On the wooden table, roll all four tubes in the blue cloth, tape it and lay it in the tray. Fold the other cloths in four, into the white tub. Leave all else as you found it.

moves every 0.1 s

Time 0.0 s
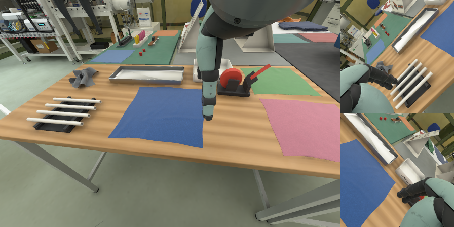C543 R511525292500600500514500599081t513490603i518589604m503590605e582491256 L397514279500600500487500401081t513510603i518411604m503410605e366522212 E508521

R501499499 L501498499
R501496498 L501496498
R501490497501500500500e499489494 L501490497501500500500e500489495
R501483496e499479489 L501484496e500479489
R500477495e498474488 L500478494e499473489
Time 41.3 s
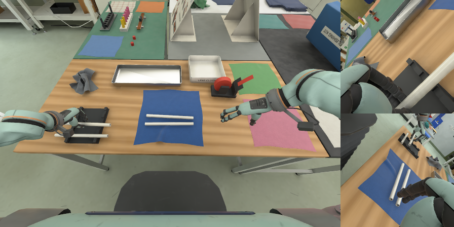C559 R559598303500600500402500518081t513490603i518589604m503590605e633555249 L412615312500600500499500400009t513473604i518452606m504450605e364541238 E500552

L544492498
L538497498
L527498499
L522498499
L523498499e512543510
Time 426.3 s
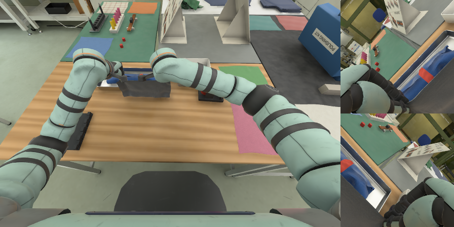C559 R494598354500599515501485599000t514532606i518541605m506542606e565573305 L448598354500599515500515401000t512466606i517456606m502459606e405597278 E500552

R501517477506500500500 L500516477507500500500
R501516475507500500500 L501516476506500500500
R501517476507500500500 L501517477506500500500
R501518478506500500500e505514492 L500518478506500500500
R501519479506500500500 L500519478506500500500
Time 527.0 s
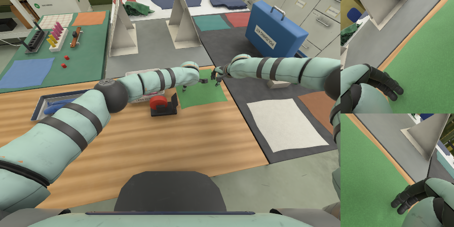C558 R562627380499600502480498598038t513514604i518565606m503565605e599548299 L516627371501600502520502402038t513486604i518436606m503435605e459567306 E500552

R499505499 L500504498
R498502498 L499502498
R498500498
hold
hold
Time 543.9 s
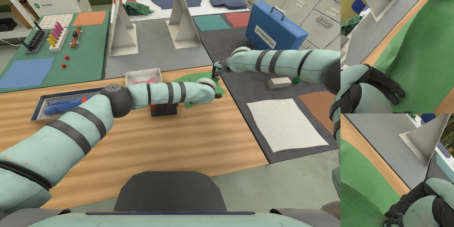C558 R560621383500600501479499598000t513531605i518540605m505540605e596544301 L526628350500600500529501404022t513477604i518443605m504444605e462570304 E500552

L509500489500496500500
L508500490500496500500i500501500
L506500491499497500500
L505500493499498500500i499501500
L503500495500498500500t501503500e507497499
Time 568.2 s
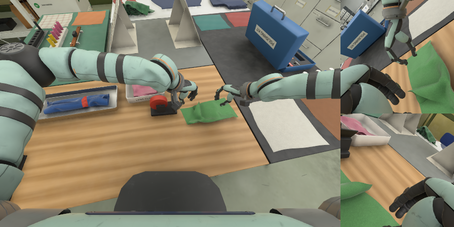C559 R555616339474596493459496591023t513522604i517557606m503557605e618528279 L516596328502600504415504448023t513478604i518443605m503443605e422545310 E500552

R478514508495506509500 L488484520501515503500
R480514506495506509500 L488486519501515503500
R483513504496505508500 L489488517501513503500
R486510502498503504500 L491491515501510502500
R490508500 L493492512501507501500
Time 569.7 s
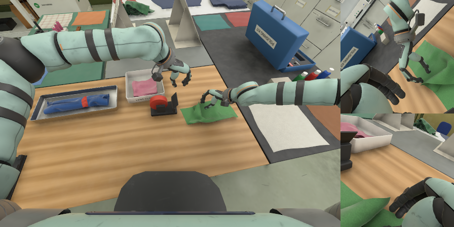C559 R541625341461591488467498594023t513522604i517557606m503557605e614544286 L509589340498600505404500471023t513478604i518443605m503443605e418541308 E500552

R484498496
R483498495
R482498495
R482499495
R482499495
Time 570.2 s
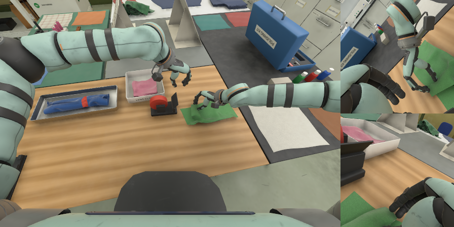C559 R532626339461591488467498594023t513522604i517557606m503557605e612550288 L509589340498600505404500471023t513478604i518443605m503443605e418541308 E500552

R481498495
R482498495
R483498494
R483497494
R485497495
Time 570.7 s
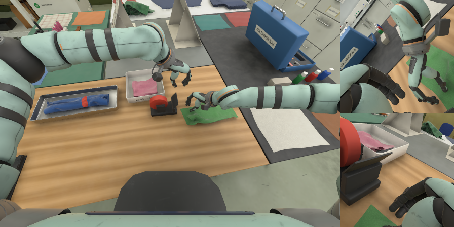C559 R522625336461591488467498594023t513522604i517557606m503557605e609555291 L509589340498600505404500471023t513478604i518443605m503443605e418541308 E500552

R488497496
R490497496
R493497497
R496498498
hold
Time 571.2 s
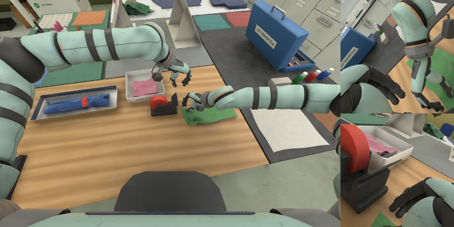C559 R518624335461591488467498594023t513522604i517557606m503557605e607556292 L509589340498600505404500471023t513478604i518443605m503443605e418541308 E500552

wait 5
R500498499
hold
R500499499
hold
R500498499500500499500t500498500i500502499m500502500 Lt500503500i500497500m500497500
R501495498501499498500t500492500i500508499m500508500 L500499499t500508500i500492500m500492500
R504492497501497498500t500487500i500513500m500513500 L501499500t500513500i500487500m500487500
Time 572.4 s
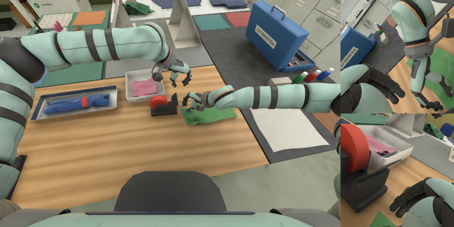C559 R519624335462592488466498594027t513520604i517559605m503559605e607555292 L509589340498600505404500471028t513481605i518440606m503440605e418541308 E500552

R508486496502494496500t500488500i500512500 L502499501i500489500
R512480495503491494500m500507500 L504499502
R515478494504489493500e503463499 L506500502
R517480494504487492500e503462497 L508501501
R516487494504485494500e502469496 L509503500
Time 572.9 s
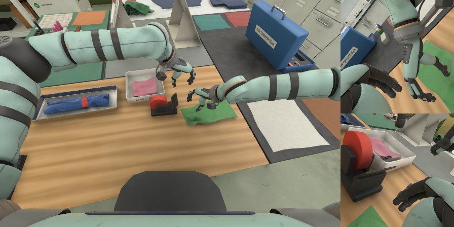C559 R527615333475596488450497586050t512508604i518571605m503570605e610540291 L512590341498600504404500472049t513492604i518430606m503430605e422542309 E500552

R514493494503484496500e500474497 L508504500
R514497494503484496500e494474501 L509505500499500499500
R514498494503484497500e490471503 L510505500
R514498494504484497500e489472502 L510505500e511502502
R514497495505485496500e503492495 L510505499500500500500
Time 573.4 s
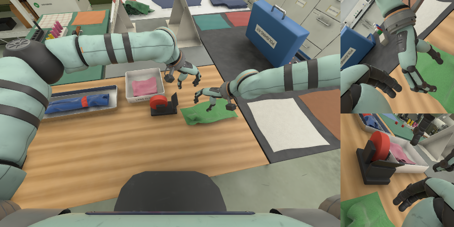C559 R536613330484598489426496567050t513508604i518571605m503570605e608525289 L518594342499600503404500472049t513492604i518430606m503430605e427544310 E500552

R514498494504485496500e515511489 L510506498499500500500
R514499492503483497500e518519487 L511506498
R514497493504483497500e516520487 L511505500
R515497493504484497500e515518487 L510506499500500499500
R515498493504484497500e511515490 L510506498499500499500
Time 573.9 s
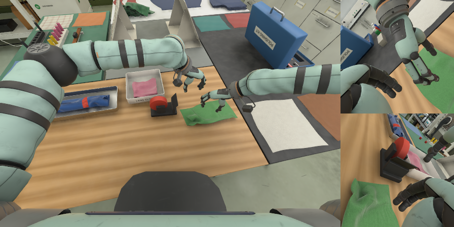C558 R544613328493600493409496542050t513508604i518571605m503570605e616533282 L524598342499600502404500472049t513492604i518430606m503430605e433547312 E500552

R513499494504484497500e507510493 L509506500
R512498496504484497500e504504495 L510504500
R511500494504484497500 L510507499499500499500
R508502494503484498500 L511511499
R504504496502484499500 L514514499
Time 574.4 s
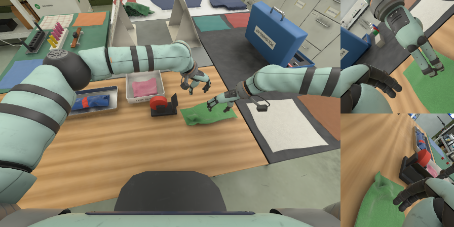C558 R551614326499600499401499511050t513508604i518571605m503570605e619537279 L531603343500600500404500472049t513492604i518430606m503430605e440551312 E500552

R500506498501484499500 L516519500
R497507498500484499500 L517523501
R495507498500485499500 L516523500
R494507498500486500500 L515521499
R494506498500489500500 L512517499
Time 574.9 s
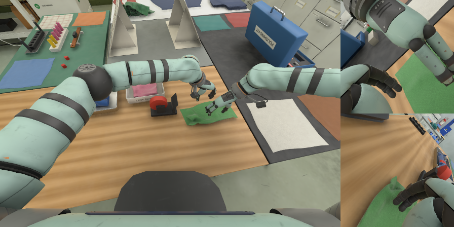C558 R550619325500600500402500482050t513508604i518571605m503570605e616543283 L540616343500600499404500472049t513492604i518430606m503430605e451559309 E500552

R495504498500491500500 L509513499
R496502498500494500500 L506507499
R497501499500497499500 L503503499
L500501499
hold
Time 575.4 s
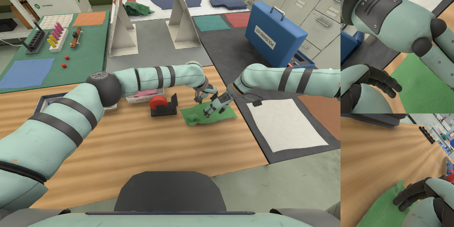C558 R549621325500600500404500472050t513508604i518571605m503570605e614545286 L543621343500600500404500472049t513492604i518430606m503430605e455562308 E500552

hold
hold
R500500498 L499500498
R500502498 L500502497
R500505497500500501500 L500505496
R500508497 L500507495
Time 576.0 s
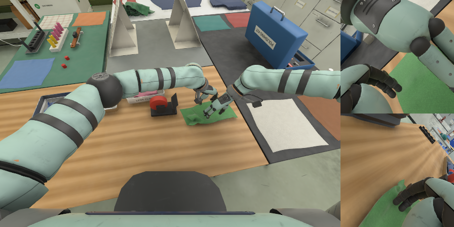C558 R549623324500600500404499472050t513508604i518571605m503570605e614546286 L544623343500600500404500472049t513492604i518430606m503430605e456563308 E500552

R500509497e498505503 L500509496
R499510498e497505504 L499509497
R499508499 L499508498
R499506499 L499505499
R499504498 L499503498
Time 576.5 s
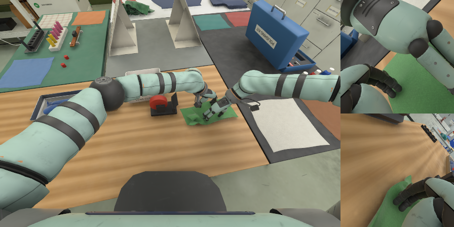C559 R549627324499600499404499472050t513508604i518571605m503570605e614548286 L544627341500600500404500472049t513492604i518430606m503430605e456566306 E500552

R499501498 L499501498
R499500499
hold
L499500499
Lm500499501
hold
Rt501504500i500497500m500498500 Lt500497500i500502500m500502501
Rt500509500i500491500m500492500 Lt500491500i500508500m500508500
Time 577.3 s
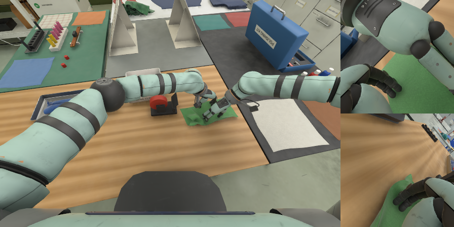C558 R549628324499600500404499472050t512508604i518570605m503570605e614548287 L544628342500600500404500472049t512491604i518430605m503430605e457567307 E500552

Rt500505500i500497500m500499500 L499501499t500496500i500502500m500501500
Rt501514499i500492500m500496500 Lt501487498i500508499m500505499
Rt502523496i500487498m500494499 Lt502478495i500514497m500507498
Rt502525494i500485497m500491498 Lt502475494i500516497m500509498
R499500499t502521494i500486497m500490498 Lt502480495i500514497m500509499
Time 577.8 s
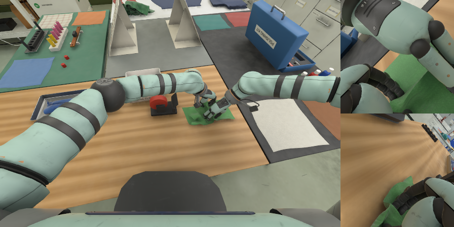C559 R549628324499600500404499472017t514529602i517555604m503561604e614548287 L544628342500600500404500472016t514470601i518444603m503439603e457567306 E500552

Ri500491498m500492499 Lt501488497i500510498m500508500
Rt500503500i500495499m500495500 Lt500497499i500505499
Rt500498502i500498500m500498501 Lt499502502i500502500
Rt500496502i500499501 Lt499505503i500500501m500501501
Rt500495502i500500501m500500501 Lt499506503i500499501m500500501
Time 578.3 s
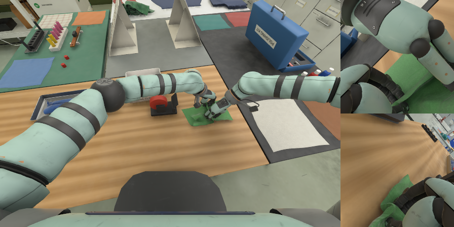C559 R549628324499600500404499472007t513533602i518551604m503554604e614548287 L544628342500600500404500472004t514465601i518450603m504447603e457567306 E500552

Lt499505502
Rt500497502i500501501 Lt499504501i500498501m500500501
Rt500497502 Lt499504501
Ri500502501 Lt499504501i500498501m500499501
Ri500501501m500499501 Lt499504501i500498501
Li500497501
hold
Rm500498500 Lt500503501m500499501
Rt500504499i500497499m500497499 Lt500498500i500501500m500500501
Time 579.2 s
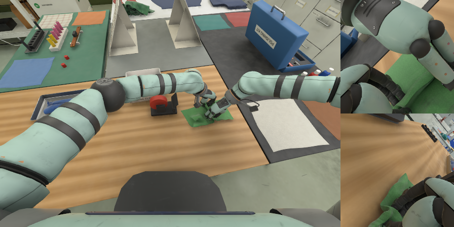C558 R549628324499600500404499472011t513529604i518551605m503553605e614548287 L544628342500600500404500472011t513472603i518448604m504447604e457567307 E500552

Rt501512496i500492497m500494498 Lt501490497i500506498m500503499
Rt502519492i499487495m500492497 Lt502482493i499511496m500506498
Rt502520491i499486494m500493497 Lt502481492i499512496m500507498
Lt501486494
Lt501486494
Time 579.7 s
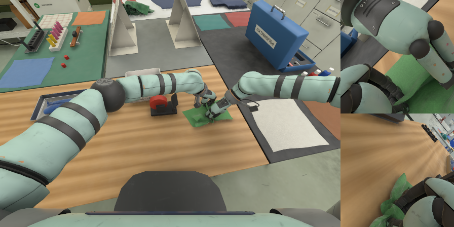C558 R549628324499600500404499472000t511535602i517548604m503548604e614548287 L544628342500600500404500472000t514465602i517452604m503452604e457567307 E500552

Rt504516493m501495498 Lt502485493i500511496m500505498
Lt502484493
Li500512495
Ri500487495m500494498 Lm501505498
Rt504516493
Ri499487495
Rt503517493
Rt503518492
Rt504518492i499487495m501493498
R500499499i499486494 L499499499
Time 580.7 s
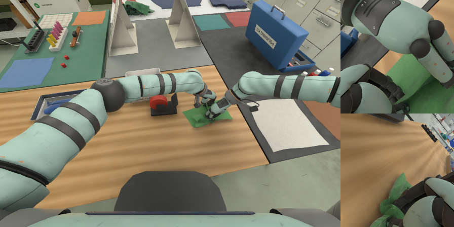C558 R549628324499600500404499472000t511535602i518547605m503548604e614548287 L544628342500600500404500472000t514464602i518452604m504452604e457567307 E500552

R500497499 L499497499
R499494499t503519491m500493497 L499494499
R499490499 L499489499t501484492
R499486499 L498486498
R499484499 L498485498
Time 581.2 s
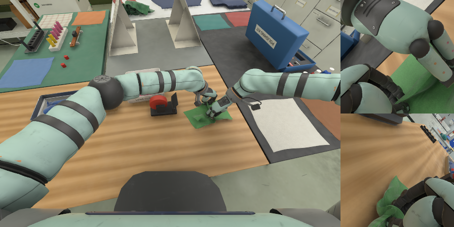C559 R549624324499600500404499472000t512535603i519546604m504549605e614546286 L544624341500600500404500472000t514464602i518452604m504452604e455564307 E500552

R499485499m500492496 L499485499
R499487499 L499487499
R499490499500500499500 L499490499
R499493499 L499493499i499513495
L499495499
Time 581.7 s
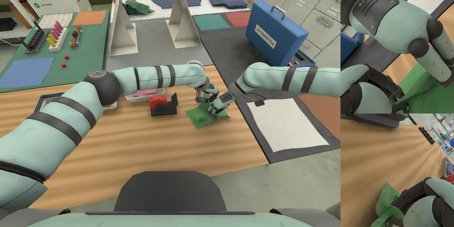C559 R549619324500600500404500472000t512535603i519546604m504549605e615543285 L544619341500600500404500472000t514464602i518452604m504452604e455561308 E500552

Lm500506498
R499498499 Lt501483492
hold
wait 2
R499495499 L499494499t501482492e502495500
R499489499 L498489499
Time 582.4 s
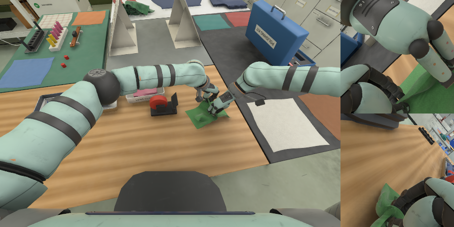C559 R549618324500600500404500472000t512535603i519546604m504549605e615543285 L544618342500600500404500472000t514465602i518452604m504453604e455560308 E500552

R498481500501500500500 L498481499
R497474500 L498473500501500500500i499514494m500506497
R497467501e500482498 L497467502
R497463503501500500500 L496464503
R494462506 L494462506501500501500
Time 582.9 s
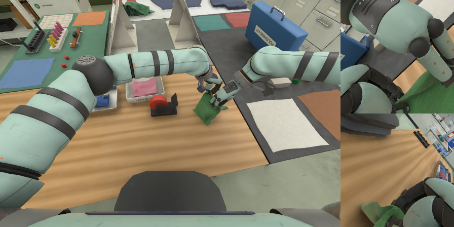C558 R549604325500600501404500472000t512535603i519546604m504549605e616535283 L543604343500600501404500472000t514464603i517452605m504453604e452552310 E500552

R491464509501500500500 L491464509
R487467514502501500500 L488467513502501500500
R484471517503502500500 L485471518504502499500
R482474520504502500500 L484474520504503499500
R480476521504502500500e483491515 L482476522504502500500
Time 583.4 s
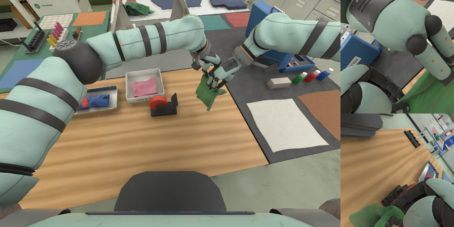C558 R542587334500600506403502474000t512535603i519546604m504549605e611529287 L537587352500600506403502474000t514464603i517452605m504453604e449544311 E500552

R478480522504502500500e479490517 L480479523504502500500
R477483523504502499500e478494517 L477483524504502499500
R475487524504502499500 L476487524504501499500
R473492523504501500500 L474492524504501500500
R472496523504501500500e474512520 L473497524504501500500
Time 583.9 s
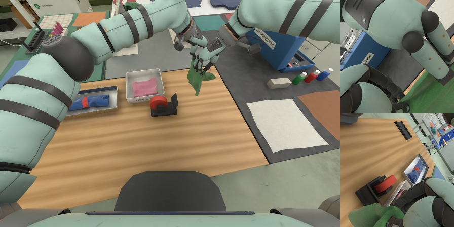C558 R529579348501599512403504477000t511535603i519546604m504549605e599526297 L525580366501599513403504478000t514464603i517452605m504453604e444543312 E500552

R472499524504501500500 L473499523503500500500
R472501524504501500500 L472500523503500500500
R471501523504501500500 L472500523504501500500
R473501521504501500500e469514515 L474501521504501500500
R476501519504501500500 L477500519503500499500
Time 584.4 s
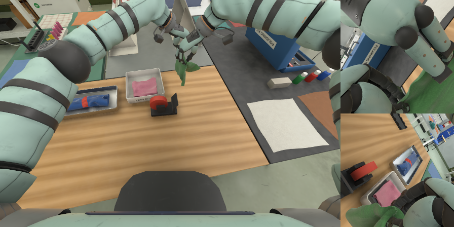C559 R514579361502598518402506479000t511535603i519546604m503549605e583531306 L510580380502598519402506479000t514464603i517452605m504453604e442545312 E500552

R481501515503501500500 L481500515502500500500
R485500511503501500500 L485499511502500500500
R490500507 L490498507502500500500
R494499504 L494499503
R498499501501500500500 L497499500
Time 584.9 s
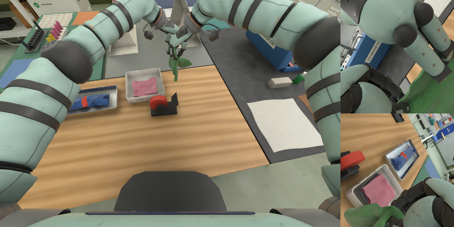C559 R507580368502598521402507480000t511535603i519546604m503549605e573533309 L503580386502598521402507480000t514464603i517452605m504453604e443545311 E500552

hold
hold
R500499498
hold
hold
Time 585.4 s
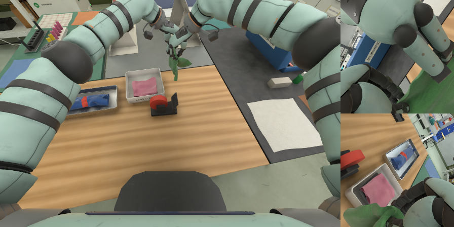C559 R507580368502598522402507480000t511535603i519546604m503549605e573533309 L503580387502598521402507480000t514464603i517452605m504453604e443545311 E500552

hold
L500498497
hold
hold
hold
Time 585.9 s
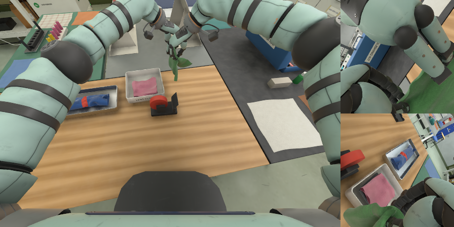C559 R507580368502598522402507480000t511535603i519546604m503549605e573533309 L503580386502598521402507480000t514464603i517452605m504453604e443545311 E500552

hold
hold
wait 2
R499501498 L499501497
R499505498 L498505497
R498511498 L497511498
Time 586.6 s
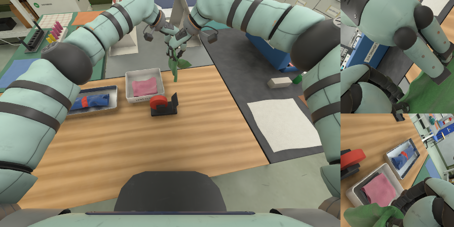C559 R506582368502598522402507480000t511535603i519546604m503549605e573534309 L503582386502598522402507480000t514464603i517452605m504453604e442546312 E500552

R497516498 L497517498
R496520498 L496521497e499509499
R494522498 L493522497
R488519496 L487518496
R482514494 L482514494
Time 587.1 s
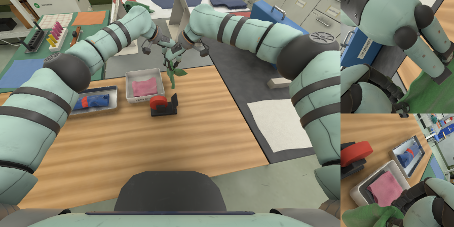C559 R502594367502598521402507480000t511535603i519546604m503549605e570541310 L498594386502598521402507480000t514464603i517452605m504453604e438552311 E500552

R477508494 L477508493
R475504493 L474504492
R475502493 L474503492
R475503493e477501502 L475503493
R475504493 L475504493
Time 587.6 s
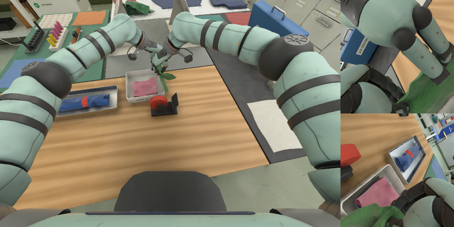C559 R488597365503598521402507480000t511535603i519546604m503549605e561542311 L485597383502598522402507480000t514464603i517452605m504453604e424556309 E500552

R476505493 L475505493
R477508494 L476507494
R477510494500500501500 L477510494500501501500
R478510494 L478511493
R479511493501500501500 L478511494500500501500
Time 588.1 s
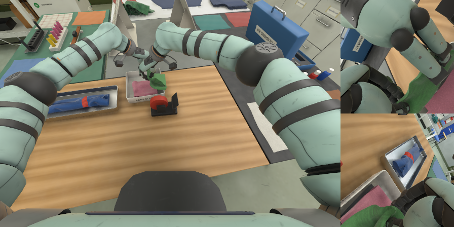C559 R475603362502598521402506480000t511535603i519546604m503549605e550546310 L471603380502598522402506480000t514464603i517452605m504453604e413560305 E500552

R480512493501500502500 L479512494
R480513494 L480512494500500502500e490504494
R480513494501500501500 L480513494e490504494
R481513494501500502500 L481514494501500502500e491507494
R483513494502500502500 L483514494501500502500e493508494
